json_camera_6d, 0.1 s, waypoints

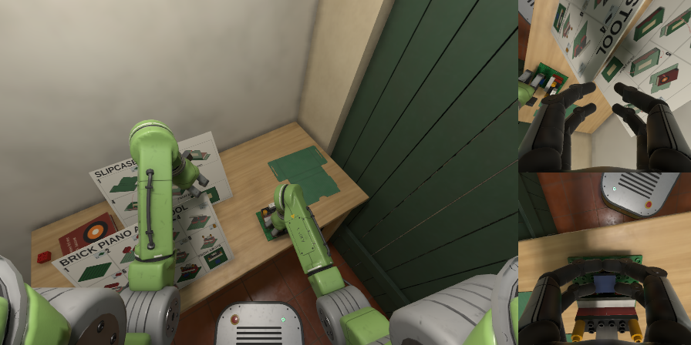R 88 218 862, 0 57 82, -93 31 -21, 0, tips 19 -9 130, 18 4 130, -18 21 130, -18 -21 130. L -198 34 658, 0 34 94, -87 -46 17, 25, tips 19 21 147, 18 -21 146, -18 -20 147, -18 20 147. Base. Head 0 55. Camera 864, 0 -57 -82
{"right": {"position": [0.088, 0.218, 0.862], "rotation": [0.375, 0.760, -0.531, -0.927, 0.310, -0.211], "gripper": 0.000, "thumb": [0.019, -0.009, 0.130], "index": [0.018, 0.004, 0.130], "middle": [-0.018, 0.021, 0.130], "ring": [-0.018, -0.021, 0.130]}, "left": {"position": [-0.198, 0.034, 0.658], "rotation": [-0.492, 0.817, -0.300, -0.870, -0.463, 0.166], "gripper": 0.025, "thumb": [0.019, 0.021, 0.147], "index": [0.018, -0.021, 0.146], "middle": [-0.018, -0.020, 0.147], "ring": [-0.018, 0.020, 0.147]}, "base": [0.000, 0.000, 0.000], "head": [0.000, 0.961]}

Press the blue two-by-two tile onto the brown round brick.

{"right": {"position": [0.085, 0.219, 0.861], "rotation": [0.381, 0.757, -0.531, -0.924, 0.312, -0.220], "gripper": 0.000, "thumb": [0.019, -0.007, 0.130], "index": [0.018, 0.002, 0.129], "middle": [-0.018, 0.020, 0.130], "ring": [-0.018, -0.020, 0.130]}, "left": {"position": [-0.199, 0.034, 0.657], "rotation": [-0.492, 0.817, -0.300, -0.870, -0.463, 0.166], "gripper": 0.025, "thumb": [0.019, 0.021, 0.147], "index": [0.018, -0.021, 0.147], "middle": [-0.018, -0.020, 0.146], "ring": [-0.018, 0.019, 0.146]}, "base": [0.000, 0.000, 0.000], "head": [0.002, 0.960]}
